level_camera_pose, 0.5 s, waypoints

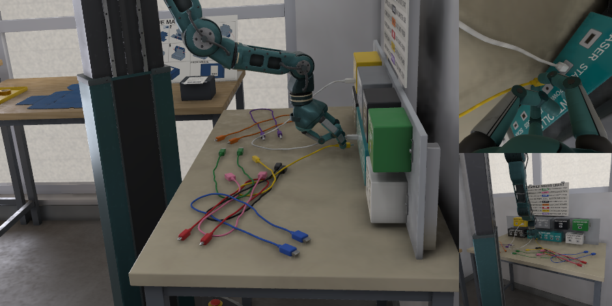R 257 520 1495, 66 75 -7, 74 -66 -9, 21, tips 0 29 105, 12 7 150, -12 7 150. Base. Camera 554, -2 33 94, 100 7 0
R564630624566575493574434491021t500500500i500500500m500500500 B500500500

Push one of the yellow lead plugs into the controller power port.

R565629622565575492575434490006i483490489m517490489
